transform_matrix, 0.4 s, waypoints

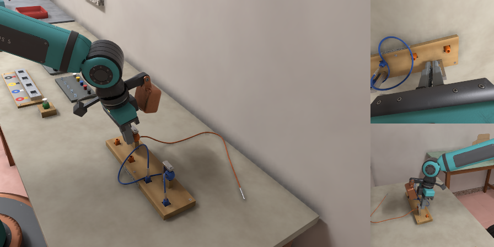R 521 -12 57, 22 10 -97, -38 92 0, 4. Camera 485 -712 566, 22 81 -55, 97 -21 7
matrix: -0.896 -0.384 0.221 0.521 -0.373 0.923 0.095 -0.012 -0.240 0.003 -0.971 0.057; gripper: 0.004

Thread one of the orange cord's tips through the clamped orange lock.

matrix: -0.896 -0.385 0.221 0.505 -0.373 0.923 0.095 -0.019 -0.240 0.003 -0.971 0.057; gripper: 0.000
